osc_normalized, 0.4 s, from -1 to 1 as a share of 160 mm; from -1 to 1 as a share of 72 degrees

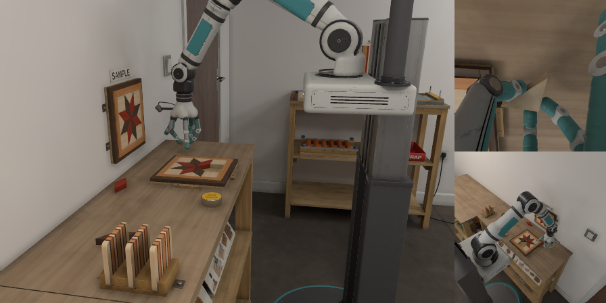R 597 -105 62, 1 0 -100, -78 -62 -1, 26, tips 0 -21 147, 105 -34 136, 12 17 147, -12 17 146, -102 -33 138. Base. Camera 185 1283 465, 17 -94 -30, -98 -18 0

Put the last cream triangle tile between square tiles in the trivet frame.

[-0.286, 0.334, 0.070, 0.014, -0.002, 0.601, 0.87, 0.000, 0.009, -0.007, -0.008, 0.005, 0.001, -0.006, -0.001, -0.005, 0.000, -0.006, -0.006, 0.006, 0.007, 0.007, 0.000, 0.000, 0.000]
